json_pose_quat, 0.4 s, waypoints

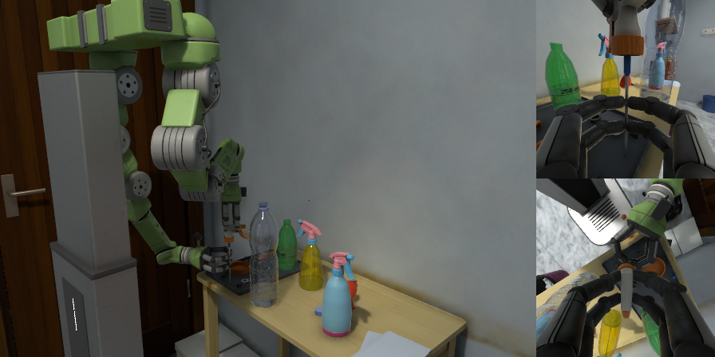R 350 3 215, -2 0 -100, 57 82 -1, 9, tips 18 -10 146, 18 15 146, -18 13 145, -18 -12 145. L 348 2 88, 47 -88 0, -88 -47 0, 0, tips 18 8 130, 18 -8 130, -18 -8 130, -18 8 130. Base. Camera -505 -1035 681, 69 69 -22, 71 -71 -1
{"right": {"position": [0.350, 0.003, 0.215], "rotation": [0.012, -0.298, -0.954, 0.003], "gripper": 0.009, "thumb": [0.018, -0.010, 0.146], "index": [0.018, 0.015, 0.146], "middle": [-0.018, 0.013, 0.145], "ring": [-0.018, -0.012, 0.145]}, "left": {"position": [0.348, 0.002, 0.088], "rotation": [0.365, 0.605, -0.366, 0.606], "gripper": 0.000, "thumb": [0.018, 0.008, 0.130], "index": [0.018, -0.008, 0.130], "middle": [-0.018, -0.008, 0.130], "ring": [-0.018, 0.008, 0.130]}, "base": [0.000, 0.000, 0.000]}

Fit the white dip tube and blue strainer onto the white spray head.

{"right": {"position": [0.350, 0.002, 0.225], "rotation": [0.013, -0.298, -0.955, 0.003], "gripper": 0.000, "thumb": [0.018, 0.017, 0.129], "index": [0.018, -0.023, 0.122], "middle": [-0.018, -0.022, 0.123], "ring": [-0.018, 0.023, 0.123]}, "left": {"position": [0.332, 0.034, 0.094], "rotation": [0.365, 0.606, -0.366, 0.605], "gripper": 0.032, "thumb": [0.018, 0.025, 0.130], "index": [0.018, -0.025, 0.130], "middle": [-0.018, -0.025, 0.130], "ring": [-0.018, 0.028, 0.130]}, "base": [0.001, 0.001, 0.000]}
